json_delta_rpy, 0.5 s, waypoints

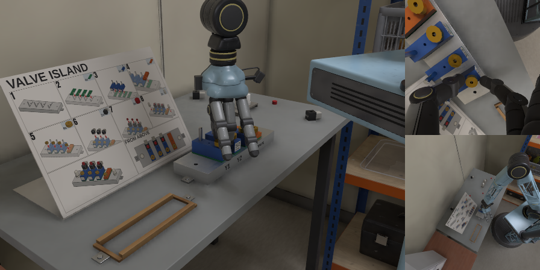R 369 313 90, 0 0 -100, -99 14 0, 27, tips 0 -26 176, 30 123 158, 0 24 178, -30 125 157. Base. Camera -406 702 460, 84 -37 -39, -40 -91 -1

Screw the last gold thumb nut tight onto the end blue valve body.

{"arm": {"position": {"x": 2.4, "y": 6.3, "z": -1.9}, "rotation": {"roll": -0.3, "pitch": 0.4, "yaw": 21.2}, "grip": 0.17, "thumb": {"thumb_x": 0.0, "thumb_y": 0.6, "thumb_z": 0.2}, "index": {"index_x": 0.0, "index_y": 2.3, "index_z": -2.0}, "middle": {"middle_x": 0.0, "middle_y": -0.2, "middle_z": -0.1}, "ring": {"ring_x": 0.0, "ring_y": -0.8, "ring_z": 0.1}}, "base": {"forward": 0.2, "left": 0.0, "turn_left": 0.0}}
